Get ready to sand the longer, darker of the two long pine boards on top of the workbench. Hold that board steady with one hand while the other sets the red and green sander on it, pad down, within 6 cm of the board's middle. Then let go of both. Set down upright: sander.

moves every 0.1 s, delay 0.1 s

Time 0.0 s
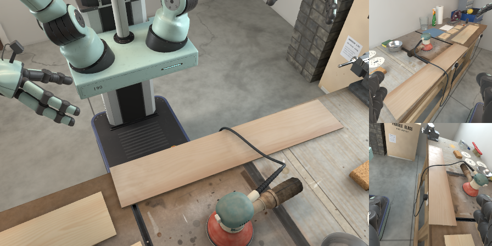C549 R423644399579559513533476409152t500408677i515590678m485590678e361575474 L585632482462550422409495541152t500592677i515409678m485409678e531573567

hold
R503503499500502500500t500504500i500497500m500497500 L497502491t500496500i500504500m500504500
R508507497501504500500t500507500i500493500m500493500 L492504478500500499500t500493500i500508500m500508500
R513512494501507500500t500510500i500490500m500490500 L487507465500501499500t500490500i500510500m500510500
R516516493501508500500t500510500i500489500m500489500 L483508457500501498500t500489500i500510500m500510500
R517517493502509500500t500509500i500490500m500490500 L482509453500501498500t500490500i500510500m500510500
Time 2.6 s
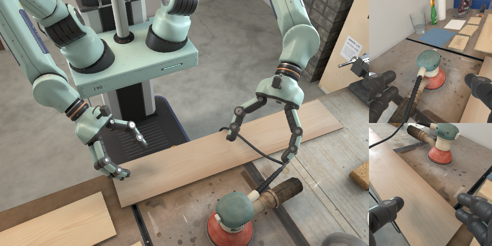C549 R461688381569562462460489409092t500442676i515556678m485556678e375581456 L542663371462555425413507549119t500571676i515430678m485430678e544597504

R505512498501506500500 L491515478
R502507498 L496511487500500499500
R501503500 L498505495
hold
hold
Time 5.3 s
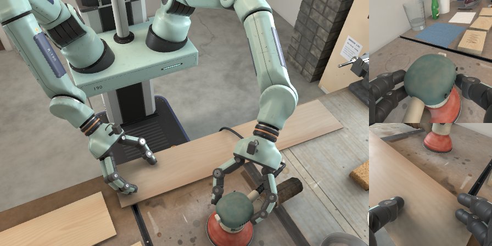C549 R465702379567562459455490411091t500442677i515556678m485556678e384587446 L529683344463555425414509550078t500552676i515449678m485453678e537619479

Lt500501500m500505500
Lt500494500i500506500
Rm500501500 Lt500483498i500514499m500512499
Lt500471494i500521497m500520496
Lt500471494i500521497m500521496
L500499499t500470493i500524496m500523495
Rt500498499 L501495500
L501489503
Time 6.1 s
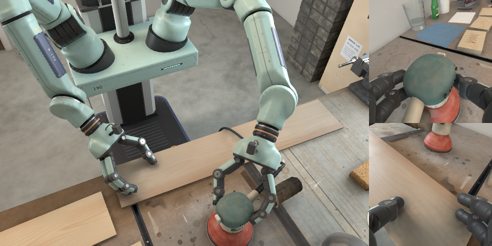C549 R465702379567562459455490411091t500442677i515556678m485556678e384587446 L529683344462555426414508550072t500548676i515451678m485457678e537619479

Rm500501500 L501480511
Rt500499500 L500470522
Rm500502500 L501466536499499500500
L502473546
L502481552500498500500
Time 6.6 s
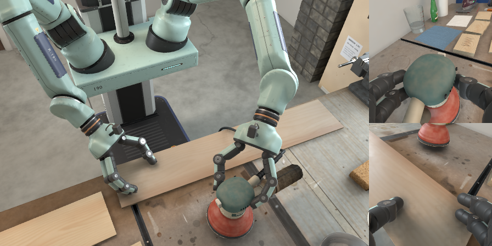C549 R465702379567562459455490411092t500441676i515556678m485556678e385587447 L529674353463555425413509549072t500548676i515451678m485457678e539608488

Rt500499501 L501487554
L500491556500499500500
Rt500499501 L501494556500499500500
Rm500502501 L501498556
L501501555501499501500
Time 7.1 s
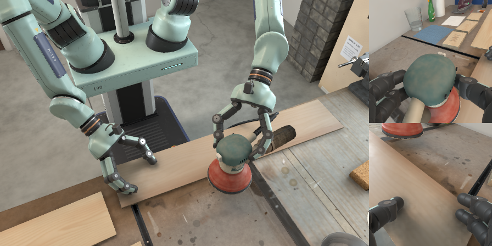C549 R465702379567562459455490411092t500442677i515556678m485557678e384587446 L530669384467554423411510545072t500548676i515451678m485457678e547590519

L501506551
Rt500499500 L500510544500499500500
L500513531
L500514519
L500509508
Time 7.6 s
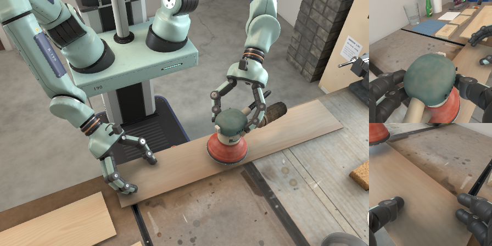C549 R465702379567562459455490411092t500442677i515556678m485557678e384587446 L531674406469554422410509543072t500548676i515451678m485457678e550587534

hold
R500504500 L499497501
L499497501
hold
L500497501501500500500
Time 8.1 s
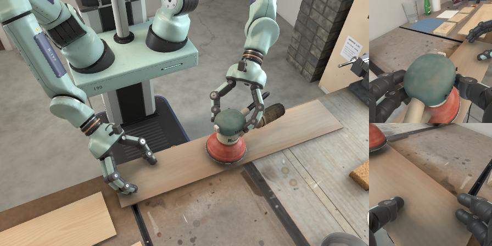C549 R465702379567562459455490411092t500442677i515556678m485557678e385587446 L531677408468554423410509544072t500548676i515451678m485457678e552588534

Rm500501500
hold
hold
hold
hold
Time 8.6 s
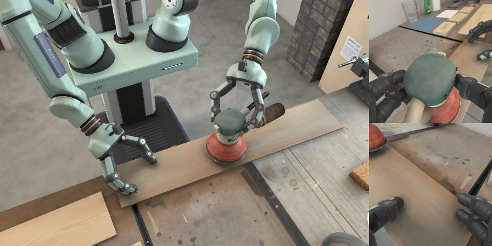C549 R465702379567562459455490411092t500442677i515556678m485557678e384587446 L531677408468555423410508544072t500548676i515451678m485457678e552587534

hold
Rm500501500
hold
hold
hold
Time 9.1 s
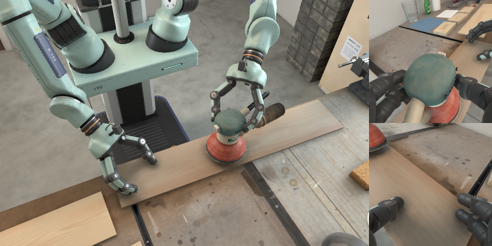C549 R465702379567562459455490411092t500442677i515556678m485557678e384587446 L531677408468555423410508544072t500548676i515451678m485457678e552587534

hold
hold
Rm500501500
hold
hold
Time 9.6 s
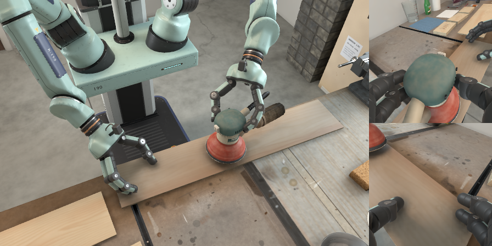C549 R465702379567562459455490411092t500442677i515556678m485557678e384587446 L531677408468555423410508544072t500548676i515451678m485457678e552587534

hold
hold
hold
Rt500498499
hold
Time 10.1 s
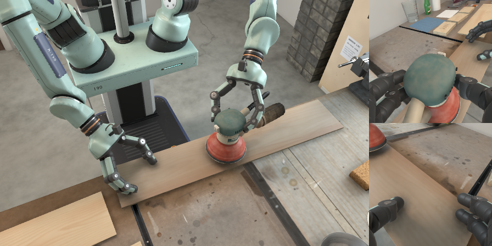C549 R465702379567562459455490411092t500442677i515556678m485557678e384587446 L531677408468555423410508544072t500548676i515451678m485457678e552587534

hold
Rt500499500 L500499501
L500504501502500498500
Rt500499501 L500509501504500497500
L499508500
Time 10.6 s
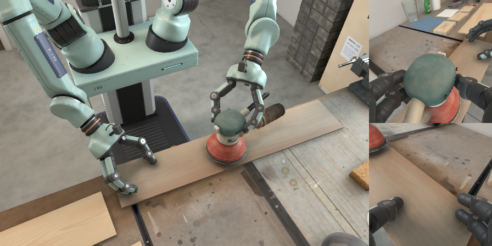C549 R465702379567562459455490411092t500442676i515556678m485557678e385587446 L531678408468556424410509544072t500548676i515451678m485457678e551588533

L499505501502500499500
L500502502
hold
hold
L500498501t500473494i500521497m500520496
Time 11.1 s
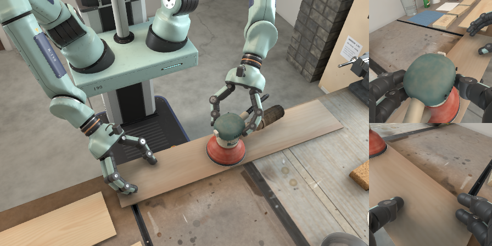C549 R465702379567562459455490411092t500442677i515556678m485557678e384587446 L531681408469559425411509544072t500548676i515451678m485457678e551588531

L500500500t500488499i500509500m500509499
Lt500501500i500500501m500499500
Li500499500
hold
Lt500500499i500500499m500499500
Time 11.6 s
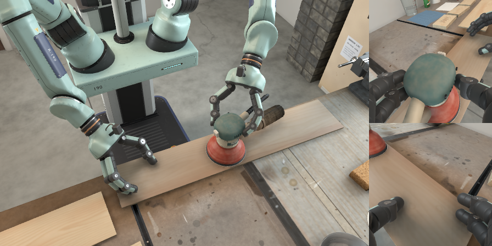C549 R465702379567562459455490411092t500442677i515556678m485557678e385587446 L531681408469559425411509544076t500551676i515449678m485455678e551588531

Lt500501500i500499500m500499500
R500503500 L500499501t500505500i500495500m500494500
R500498500m500501501 L502495507t500509500i500490500m500487499
R499490501 L505489514t500511500i500489500m500482499
R497478502 L509480522t500511500i500489500m500485500
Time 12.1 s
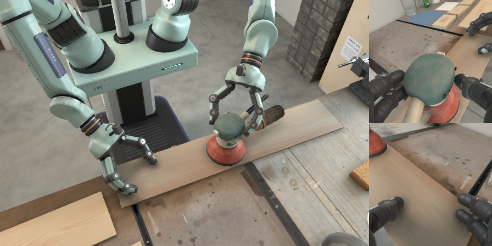C549 R465702379567562459455490411093t500441677i515556678m485558678e384586447 L531680409469559426411509544089t500557676i515443678m485447678e549586534

R494468504t500501500m500499500 L511473528t500511500i500489500m500489500
R491466506 L512469529t500511500i500489500m500491500
R489467507 L511468527m500493500
R486469508 L510467525i500496500
R484470510 L509466523i500500499
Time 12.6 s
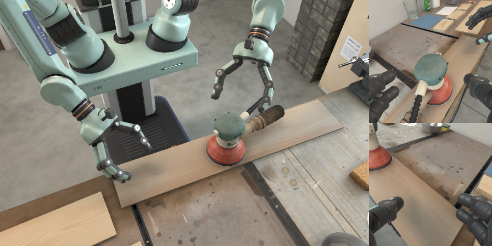C549 R460685382567562459455490411093t500442677i515556678m485557679e373579460 L537664423470559425411509544120t500572676i515428678m485430678e538576550

R484475510 L508468519i500501500
R487481509 L507473514
R492491505 L504484507
hold
hold
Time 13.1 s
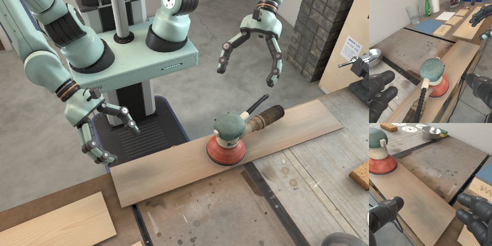C549 R454675386567562459455490411093t500442677i515556678m485557679e368575470 L540651431469559425411509544121t500573676i515428678m485429678e531573558

hold
hold
R500499500
hold
hold
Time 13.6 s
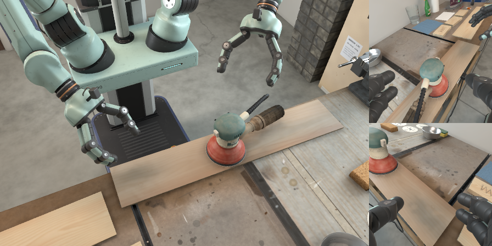C549 R454676386567562459455490411093t500442677i515556678m485557679e368575470 L540652431469559426411509544121t500573676i515428678m485429678e531573558

hold
hold
hold
hold
hold
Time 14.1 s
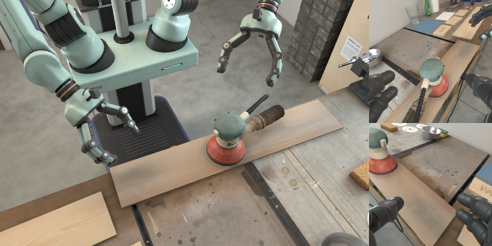C549 R454676386567562459455490411093t500442677i515556678m485557679e368575470 L540652431469559426411509544121t500573676i515428678m485429678e531573558

hold
hold
hold
hold
hold
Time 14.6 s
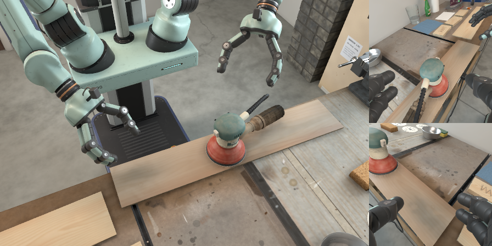C549 R454676386567562459455490411093t500442677i515556678m485557679e368575470 L540652431469559426411509544121t500573676i515428678m485429678e531573558

done
